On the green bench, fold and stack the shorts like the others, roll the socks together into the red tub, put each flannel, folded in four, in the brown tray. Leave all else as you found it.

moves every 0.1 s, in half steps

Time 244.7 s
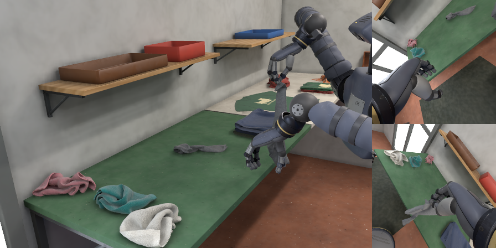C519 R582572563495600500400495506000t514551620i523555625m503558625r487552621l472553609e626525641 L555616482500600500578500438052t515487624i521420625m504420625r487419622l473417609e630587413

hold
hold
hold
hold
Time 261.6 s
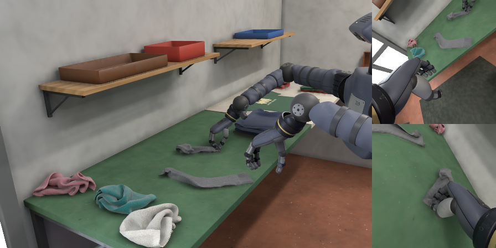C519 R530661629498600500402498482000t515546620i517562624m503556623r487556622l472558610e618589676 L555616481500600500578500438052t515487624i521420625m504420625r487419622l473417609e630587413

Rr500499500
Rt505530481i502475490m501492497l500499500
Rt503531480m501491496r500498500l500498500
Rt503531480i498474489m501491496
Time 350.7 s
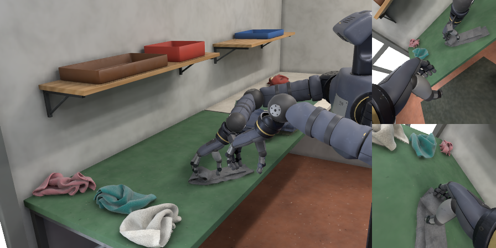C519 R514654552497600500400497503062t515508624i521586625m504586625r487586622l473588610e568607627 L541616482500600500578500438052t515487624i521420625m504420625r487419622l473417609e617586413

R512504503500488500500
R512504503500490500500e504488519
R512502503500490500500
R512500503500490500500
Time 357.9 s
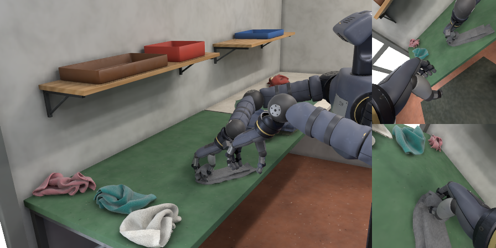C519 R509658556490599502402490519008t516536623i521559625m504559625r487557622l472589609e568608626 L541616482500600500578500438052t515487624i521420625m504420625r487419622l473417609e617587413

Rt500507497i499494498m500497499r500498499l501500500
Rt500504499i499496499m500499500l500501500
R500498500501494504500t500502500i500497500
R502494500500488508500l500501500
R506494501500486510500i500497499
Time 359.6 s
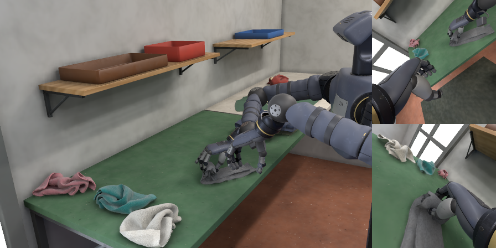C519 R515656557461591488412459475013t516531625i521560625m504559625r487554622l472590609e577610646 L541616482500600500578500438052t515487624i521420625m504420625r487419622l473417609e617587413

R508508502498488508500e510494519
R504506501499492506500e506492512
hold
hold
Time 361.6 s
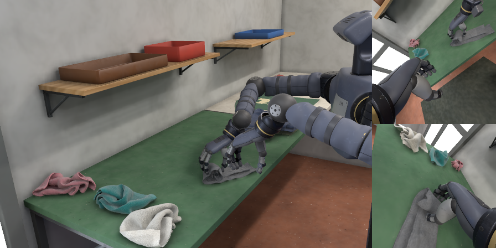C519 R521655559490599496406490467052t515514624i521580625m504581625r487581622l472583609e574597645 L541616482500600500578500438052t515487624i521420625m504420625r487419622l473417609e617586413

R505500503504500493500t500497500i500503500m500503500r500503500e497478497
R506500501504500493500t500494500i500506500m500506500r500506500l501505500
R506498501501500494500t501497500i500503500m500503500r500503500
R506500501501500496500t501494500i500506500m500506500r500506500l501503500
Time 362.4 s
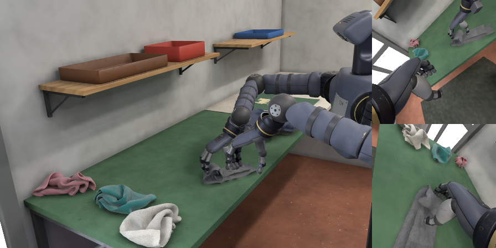C519 R523654560497600499406497467070t515505624i521590625m504590625r487590622l473590609e574594645 L541616483500600500578500438052t515487624i521420625m504420625r487419622l473417609e617586413

hold
R500502500
R504502501502498500500
R509500504
R511500505
R511500505500498500500
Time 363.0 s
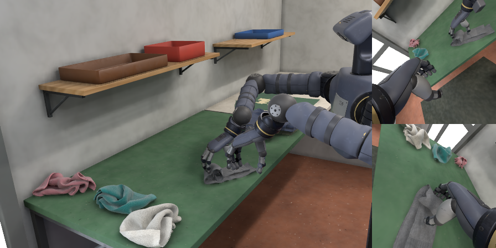C519 R525654561497600499406497466070t515504624i521590625m504590625r487590622l473591609e574594646 L541616482500600500578500438052t515487624i521420625m504420625r487419622l473417609e617586413

R511500505
R511500505500500500500
R512500503
R510500502
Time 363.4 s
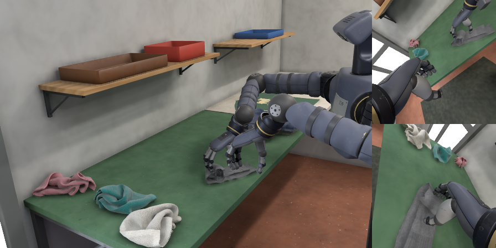C519 R527654562497600499406497465070t515504624i521590625m504590625r487590622l473591609e575594647 L541616482500600500578500438052t515487624i521420625m504420625r487419622l473417609e617586413

R509500504
R511500505
R511500505
R511502505
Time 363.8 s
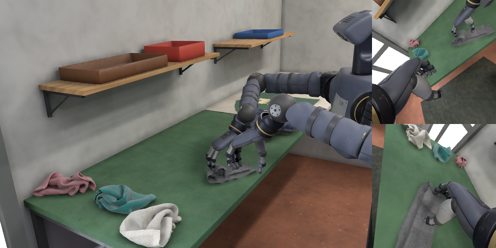C519 R529653563497600499406497465070t515504624i521590625m504590625r487590622l473591609e576594649 L541616483500600500578500438052t515487624i521420625m504420625r487419622l473417609e617586413

R512502503
R512502503
R512502503
R511502505
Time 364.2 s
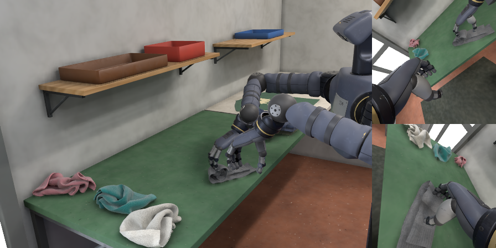C519 R532653564497600499406497465070t515504624i521590625m504590625r487590622l473591609e577594650 L541616482500600500578500438052t515487624i521420625m504420625r487419622l473417609e617586413

R511504505
R511504505
R512502503
R512502503
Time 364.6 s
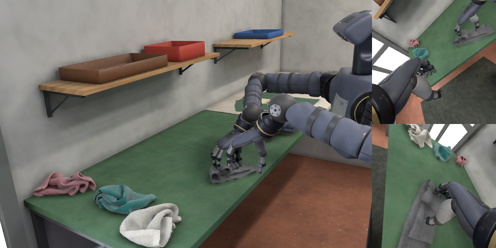C519 R534653565497600499406497465070t515504624i521590625m504590625r487590622l473591609e578594652 L541616483500600500578500438052t515487624i521420625m504420625r487419622l473417609e617586413

R511502505
R511502505
R511502505
R510502502e502488502
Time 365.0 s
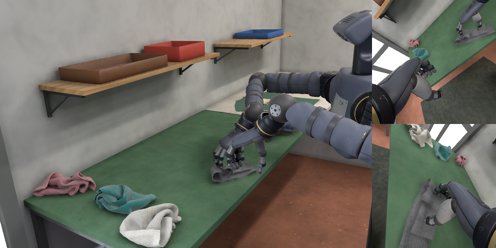C519 R537653566497600499406497465070t515504624i521590625m504590625r487590622l473591609e579594653 L541616483500600500578500438052t515487624i521420625m504420625r487419622l473417609e617586413

R512504503
R512502503
R511502505
R511504505
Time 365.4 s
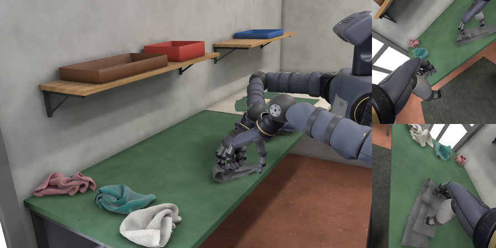C519 R539653566497600499406497465070t515504624i521590625m504590625r487590622l473591609e580594654 L541616482500600500578500438052t515487624i521420625m504420625r487419622l473417609e617587413

R512504503
R512504503
R511502505
R511502505
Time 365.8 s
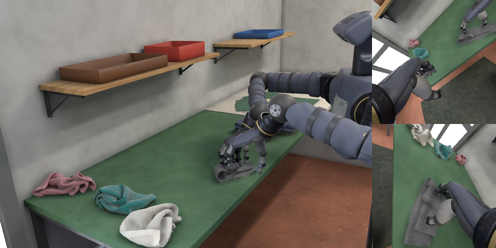C519 R542653567497600499406497465070t515504624i521590625m504590625r487590622l473591609e581594655 L541616482500600500578500438052t515487624i521420625m504420625r487419622l473417609e617587413

R511504505
R510504502
R510504502
R512502503
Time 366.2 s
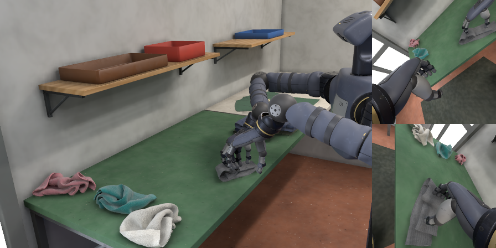C519 R544653568497600499406497465070t515504624i521590625m504590625r487590622l473591609e582594657 L541616483500600500578500438052t515487624i521420625m504420625r487419622l473417609e617587413

R511502505
R511504505
R511504505
R512504503
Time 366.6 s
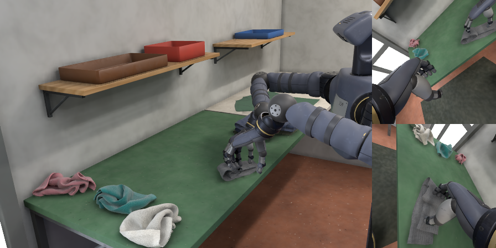C519 R547653569497600499406497465070t515504624i521590625m504590625r487590622l473591609e583595658 L542616483500600500578500438052t515487624i521420625m504420625r487419622l473417609e617587413

R512502503
R511502505
hold
R502504500
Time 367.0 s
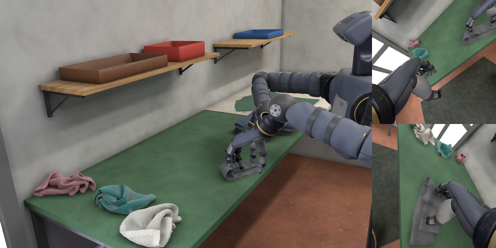C519 R549653570497600499406497465070t515504624i521590625m504590625r487590622l473591609e584595659 L542616483500600500578500438052t515487624i521420625m504420625r487419622l473417609e617587413

hold
hold
hold
hold
R498488500t500498500i500502500m500502500r500502500l499503499
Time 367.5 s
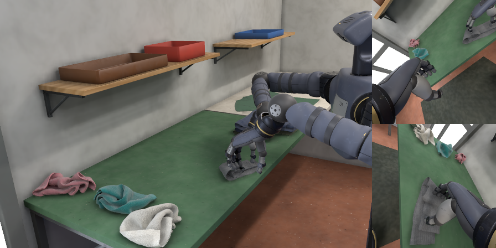C519 R549653570497600499406497465071t515504624i521590625m504590625r487590622l473591609e584595659 L542616483500600500578500438052t515487624i521420625m504420625r487419622l473417609e617587413

R496474499500500498500t500495500i500504500m500504500r500504500l499505498e498468500
R495470497501500496500
R491476496501500496500t500496500i500503500m500503500r500503500
R485486495t500497500i500502500m500502500r500502500l500503499
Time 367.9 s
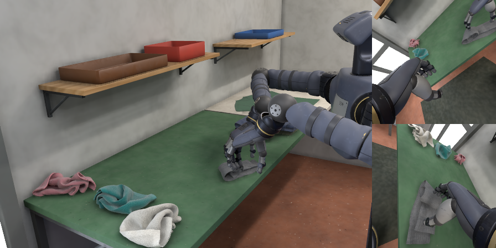C519 R547647570499600500406499465080t515499624i521594625m504594625r487595622l472594607e583590658 L542616482500600500578500438052t515487624i521420625m504420625r487419622l473417609e617587413

R477496493500500498500t500497500i500503500m500503500r500503500l500504498
R466504488
R458508486t500498500i500503500m500503500r500503500l500503499
R459512489
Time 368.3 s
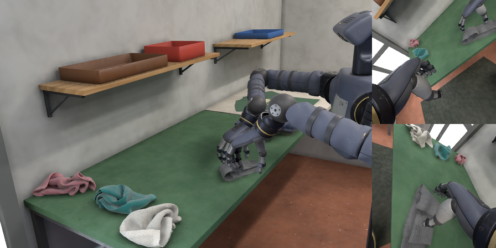C519 R540648567500600500406500465086t515496624i521598625m504597625r487598622l472599605e581590655 L541616482500600500578500438052t515487624i521420625m504420625r487419622l473417609e617587413

R469514491
R485518495
R497524497
R500530500
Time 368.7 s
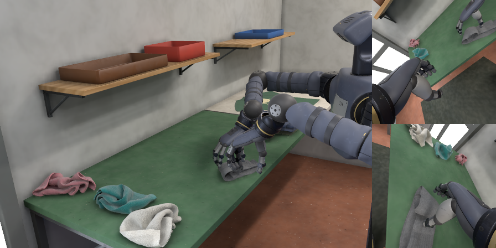C519 R537651566500600500406500465087t515496624i521598625m504598625r487598622l473597606e579592653 L542616483500600500578500438052t515487624i521420625m504420625r487419622l473417609e617587413

R500534500
R500536500e500508500
R500534498
R500522498
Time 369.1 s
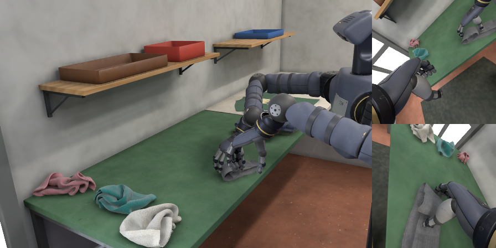C519 R537658566500600500406500465087t515496624i521598625m504598625r487598622l473597606e579595653 L541616483500600500578500438052t515487624i521420625m504420625r487419622l473417609e617586413

R500510500
hold
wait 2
Rt500503500i500498500m500499500r500494500l500497501
R500500500500498500500t500514501i499493501m500496500
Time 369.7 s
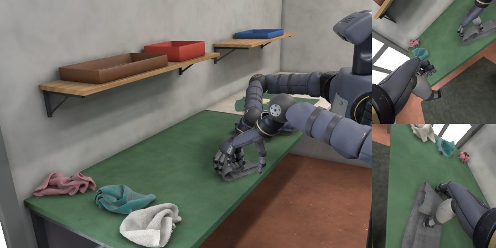C519 R537658567500600500406500465087t515496625i521598625m504598625r487597622l473596606e579596653 L541616482500600500578500438052t515487624i521420625m504420625r487419622l473417609e617586413

R500500500500498502500t500505500i500495500m500495500r500496500
Rt500503500i500496500m500495500r500496500l499499501
R500502498500500502500t500500499i500498499m500495500l499500500
Rt500502499i500496499m500495500r500496500l499498501
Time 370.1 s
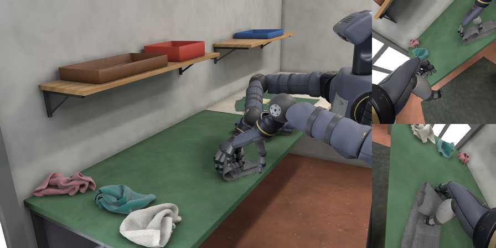C519 R537658567498600500407498464074t515503625i521592626m504592625r487591622l472591608e579596653 L542616483500600500578500438052t515487624i521420625m504420625r487419622l473417609e617586413

R498502500498500502500t500503500i500496500m500495500r500496500
R498502500497500503500t500505500i500494500m500495500r500496500l500495501
Rt500505500i500494500m500495500r500496500
R500504500500500502500t500510500i500494500m500498500r500495500l500496500
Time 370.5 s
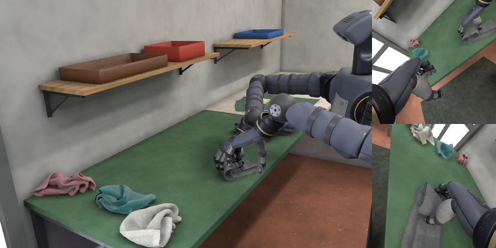C519 R537658566497600498407496464062t515508624i521585625m504586625r487586622l472586610e580597654 L541616483500600500578500438052t515487624i521420625m504420625r487419622l473417609e617586413

R498504500t501528496i500485499m500492499r500494500l500496499
R498502500500500502500t503544488i499476497m500487498r500494500l500495500
Rt504543484i499475495m501484497r500492500l500494500
R500502498500500502500t503526489i500481495m501485497r500488500l500489500
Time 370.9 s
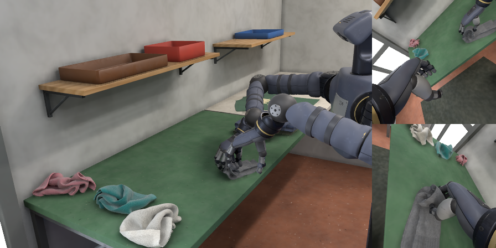C519 R536658566495600498407495464012t517543618i520567624m504573623r487579622l472580609e580597654 L541616482500600500578500438052t515487624i521420625m504420625r487419622l473417609e617586413

R500504498500500502500t501509497i500487497m500490499r500487500l500488500
R500504500500500502500t500504500i500489498l500490500
R498504500500500502500t499499501i500492499m500497501r500497500l500497500
R498504500500500502500t499491504i500498500m500500501
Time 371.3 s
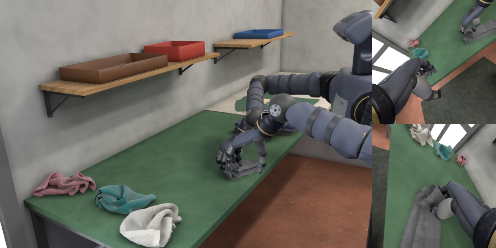C519 R536658566494600497407493464010t517541620i521566624m504567624r487567622l472568609e580598654 L542616482500600500578500438052t515487624i521420625m504420625r487419622l473417609e617586413

R500502500499500504500t498485505i500502501m500502502r500502499l500503500
R500502500t499489504i500504501m500499501r500499499l500499500
Rt500501500i500499500m500499500r500495500l500496500
R498502498500500502500t501515496i500492499m500496499l500495500
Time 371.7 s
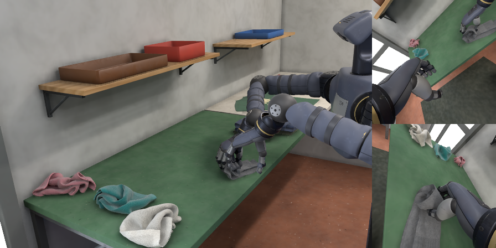C519 R536658566492600497407491464023t515529624i521568625m504567625r487567621l472568609e581598655 L542616483500600500578500438052t515487624i521420625m504420625r487419622l473417609e617586413

Rt503529489i499485496m500494498
R500502498500500502500t504535482i499481493m500491496r500498500l501498500
Rt503527486m500492497r500498500l501498500
Rt503522490i500485495
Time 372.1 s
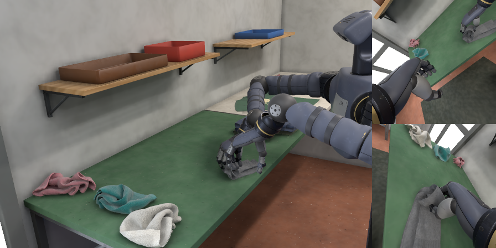C519 R536658566491599497407490464007t516541621i521563624m504564624r487563622l473564609e581598655 L542616483500600500578500438052t515487624i521420625m504420625r487419622l473417609e617586413

Rt503519492i500487496m501494499r500498500l500498500
Rt502516494i500488497r500497499l500498500
Rt501512495i499490497m500495499l500498500
R494500499497500503500t500508497i500492498m500496499r500497499l500498500
R488496499496500507500t500504499i500494499m500497500
R484494498495502511500t500502500i500495499m500498500
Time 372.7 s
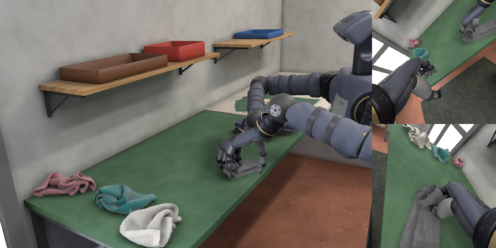C519 R535657566488599495407487465008t516540622i521563625m504563625r487560621l473561609e581599655 L541616482500600500578500438052t515487624i521420625m504420625r487419622l473417609e617586413

R480494496495502513500t499500500i500496499
R480496496495500513500t499500500i500497499m500499499r500498500l500499500
R479496495495500513500i500498500m500499500
R475498494495500511500t499500500e498502498
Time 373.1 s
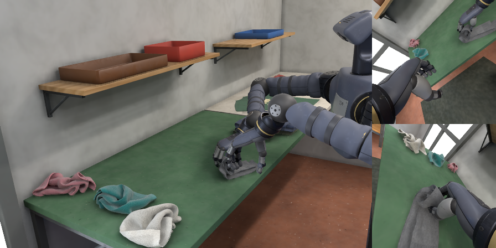C519 R530656565479597492409477466011t515536623i521563625m504563625r487559622l472560609e582601656 L541616482500600500578500438052t515487624i521420625m504420625r487419622l473417609e617586413

R469502491496500509500i500499500e494498492
R465504490496500509500
R461502489496500509500t500500501
R461502489496500509500
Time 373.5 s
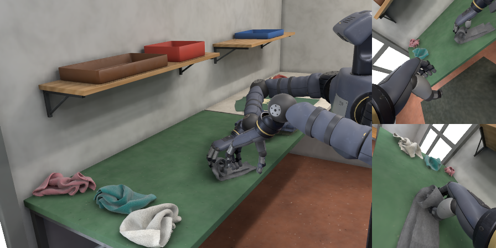C519 R524656564473596489410471467012t515535624i521563626m504562625r487558622l472560609e580603654 L541616482500600500578500438052t515487624i521420625m504420625r487419622l473417609e617586413

R460502487497500512500t500501500
R464504488498500510500i500498500r501498500l500499500
R468504489496500509500
R472502490496500509500e494502490
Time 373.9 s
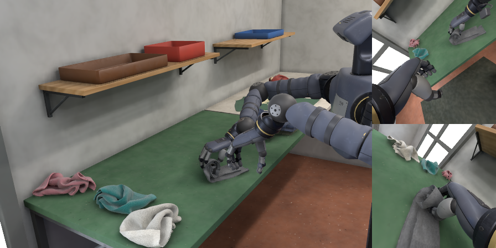C519 R515656561466593487413463467013t515534624i521562626m504562625r488557622l472559609e579606651 L541616482500600500578500438052t515487624i521420625m504420625r487419622l473417609e617586413

R477502493496500507500l500499500
R483502494496500507500
R491504496498502508500
R496506499498500508500
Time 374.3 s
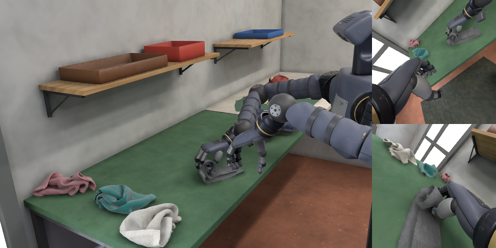C519 R511656559460591485415458469013t515534624i521562626m504562625r488557622l472558609e578608649 L541616483500600500578500438052t515487624i521420625m504420625r487419622l473417609e617586413

R502510500496500509500
R504512501496500507500
hold
R500502500500500502500
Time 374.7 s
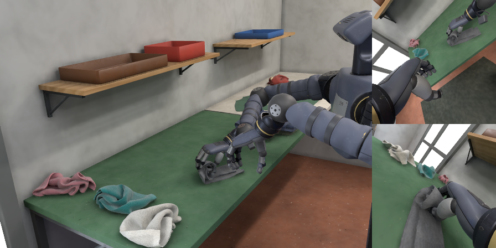C519 R511657559456588483417453469013t515534624i521562626m504562625r488556622l472558609e580611650 L542616483500600500578500438052t515487624i521420625m504420625r487419622l473417609e617586413

hold
hold
R502502500503500497500t500501500i500499500r500501500l500501500
R504502501507498489500t500499500r500503500l500503500
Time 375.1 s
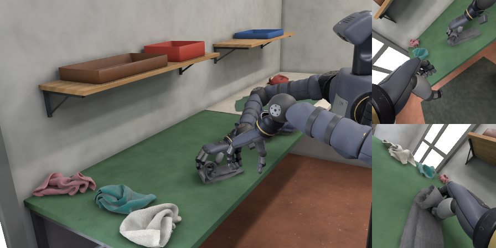C519 R511657560458589484417455469013t515534625i521562626m504562625r488557622l472559609e580611650 L541616483500600500578500438052t515487624i521420625m504420625r487419622l473417609e617586413

R504500501507496485500t500492500i500505500m500506500r500510500l499511500
R504498501505498485500t500494500i500504499m500504500r500507500l501507500
R506498501505500485500t500491500i500507499m500506500r500510500l500509500
R506498501505500485500t500496500i500503500r500505500e489460495
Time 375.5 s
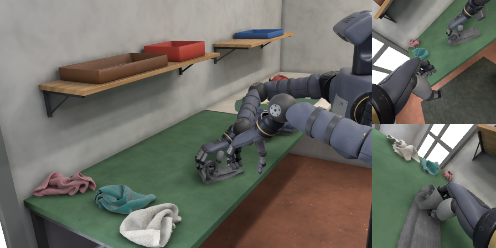C519 R513656560468594488412466466027t515526625i521568625m504568625r488567622l472568610e578605649 L541616483500600500578500438052t515487624i521420625m504420625r487419622l473417609e617586413

R504498501505500487500t500493500i500506500m500507500r500508500l500509500
R504498501505500487500t500497500i500503500m500503500r500504500l500504500
R505498503505500487500t500493500i500507500m500507500r500507500l500508500
R505498503505500487500t500498500i500503500m500503500r500503500l500502500
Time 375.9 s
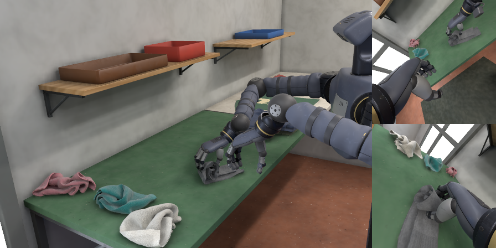C519 R514656561477597491410476465039t515520625i521574625m504574625r488574622l472577610e576599648 L541616482500600500578500438052t515487624i521420625m504420625r487419622l473417609e617587413

R508498502505500487500t500493500i500507500m500507500r500507500l500507500
R506496501505500489500t500498500i500502500m500503500r500502500l500503500
R506496501504500491500t500492500i500507500m500507500r500507500l500508500
R506498501504500491500t500499500i500502500m500502500r500502500l501504500
